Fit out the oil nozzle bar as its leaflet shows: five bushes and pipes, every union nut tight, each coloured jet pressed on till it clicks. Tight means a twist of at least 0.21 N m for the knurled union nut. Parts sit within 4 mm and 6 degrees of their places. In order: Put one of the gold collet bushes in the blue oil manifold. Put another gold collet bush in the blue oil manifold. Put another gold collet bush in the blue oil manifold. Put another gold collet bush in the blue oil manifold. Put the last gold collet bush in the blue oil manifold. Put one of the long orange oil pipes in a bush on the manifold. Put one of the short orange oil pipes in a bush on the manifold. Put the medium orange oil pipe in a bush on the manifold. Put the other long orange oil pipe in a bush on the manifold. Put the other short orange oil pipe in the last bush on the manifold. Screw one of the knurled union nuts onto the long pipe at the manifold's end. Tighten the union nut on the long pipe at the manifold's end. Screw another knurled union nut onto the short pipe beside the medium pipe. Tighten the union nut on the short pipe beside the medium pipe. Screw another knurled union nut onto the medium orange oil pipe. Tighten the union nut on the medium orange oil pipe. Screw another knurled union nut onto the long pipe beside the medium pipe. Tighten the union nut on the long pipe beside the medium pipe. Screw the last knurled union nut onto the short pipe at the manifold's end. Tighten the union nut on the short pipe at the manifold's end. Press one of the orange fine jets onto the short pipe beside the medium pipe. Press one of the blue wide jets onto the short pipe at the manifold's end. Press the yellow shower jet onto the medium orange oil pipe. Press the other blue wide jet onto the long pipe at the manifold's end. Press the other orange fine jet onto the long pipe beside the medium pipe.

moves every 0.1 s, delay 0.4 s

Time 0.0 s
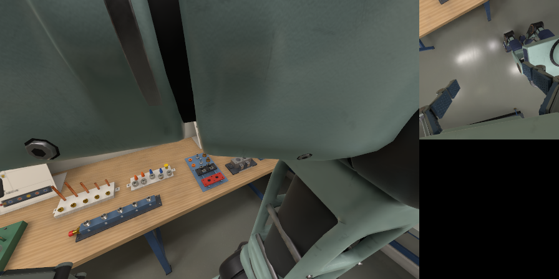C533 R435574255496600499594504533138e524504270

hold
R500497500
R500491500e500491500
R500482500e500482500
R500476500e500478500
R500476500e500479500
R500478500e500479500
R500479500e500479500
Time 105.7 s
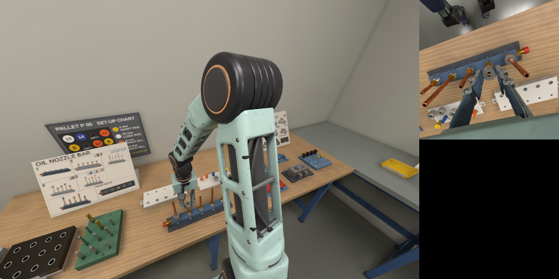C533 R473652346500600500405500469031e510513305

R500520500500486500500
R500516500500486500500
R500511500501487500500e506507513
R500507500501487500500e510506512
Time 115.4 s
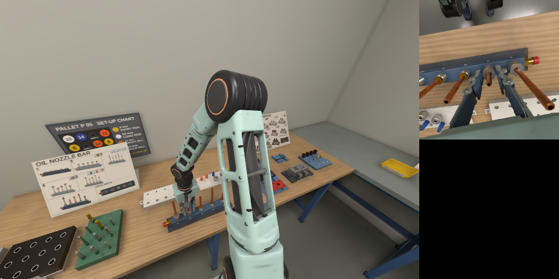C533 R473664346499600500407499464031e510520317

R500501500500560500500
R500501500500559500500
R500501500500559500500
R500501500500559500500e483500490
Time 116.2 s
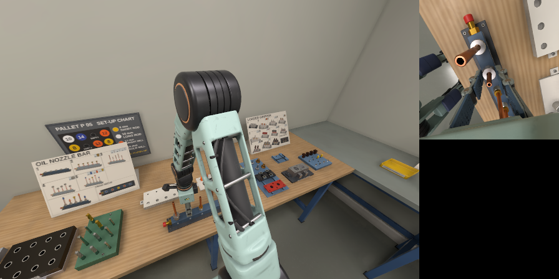C533 R473665346500600500484500599031e497518310

R500501499500559500500
R500501499500558500500e481503489
R500501499500558500500
R500501499500559500500
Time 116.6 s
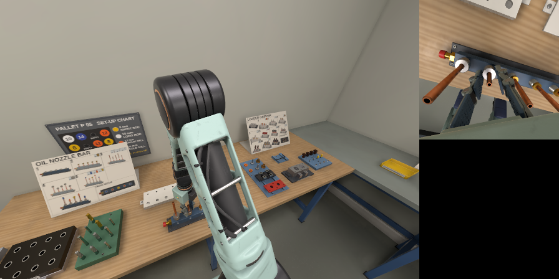C533 R473665346500600500567500574031e490518306

R500501499500560500500
R500501499500559500500
R500501499500559500500
R500501499500559500500
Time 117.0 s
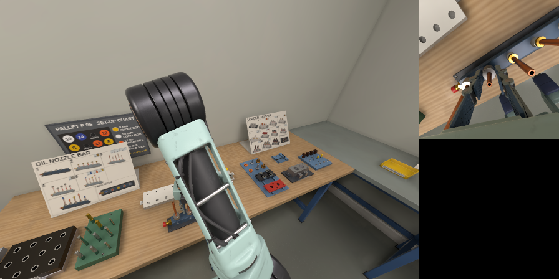C533 R473665346500600500600500495031e482519301

R500501499500559500500e479509488
R500501499500559500500
R500501500500559500500
R500501500500559500500
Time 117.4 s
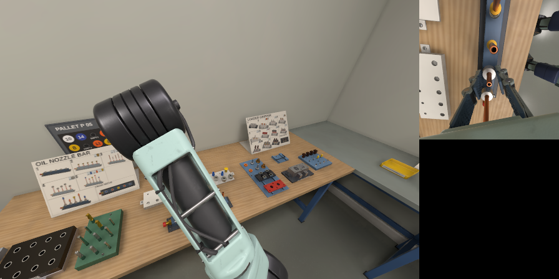C533 R473665346500600500558500419031e475522297

R500501500500560500500
R500501500500559500500e477516487
R500501500500556500500
R500501500500535500500
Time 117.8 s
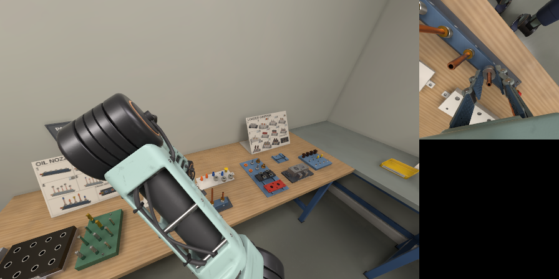C533 R473665346500600500474500403031e466526292

R500501500500512500500
hold
hold
R500501500500500500511
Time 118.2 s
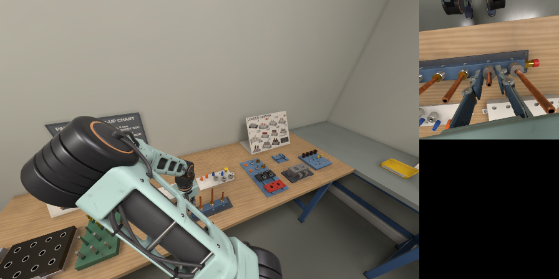C533 R474665346500600500409500458031e458532287

hold
hold
hold
R501500500500487500500
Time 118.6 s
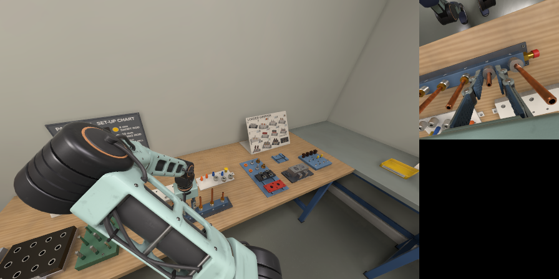C533 R473665346500600500405500468031e456533286

R500500500500463499500
R500500500500446499500
R500499500500441500500
R500499500500441500500
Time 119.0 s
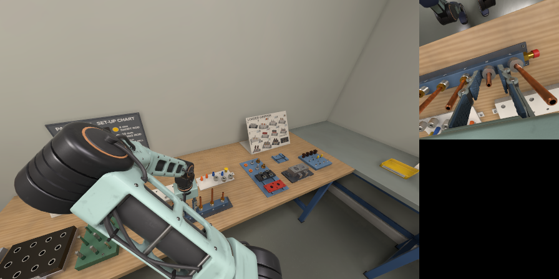C533 R473665346500600500405500468042e456533286

R500500500500440500500
R500500500500441500500e518491511
R500499500500440500500
R500500500500441500500
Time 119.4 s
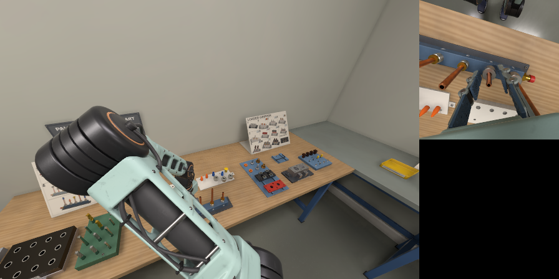C533 R474665346500600500448500415042e463528290

R500500501500441500500
R500500500500441500500
R500499500500440500500
R500500500500441500500
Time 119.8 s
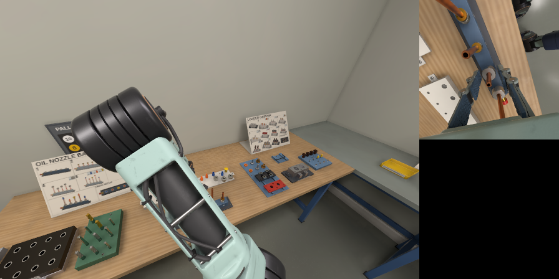C533 R473665346500600500534500406042e472523295

R500500500500441500500
R500500500500441499500
R500500500500441499500
R500500500500440500500
